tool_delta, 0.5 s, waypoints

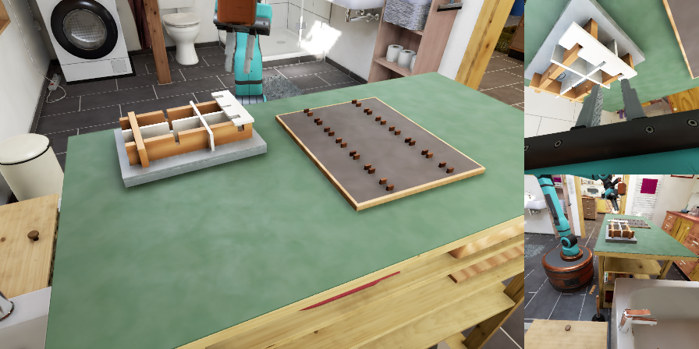R -50 243 676, -13 85 -50, 99 8 -13, 27. Base. Camera 1253, 0 62 79, 100 0 0

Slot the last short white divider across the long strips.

R495530530550515450500 B500500500
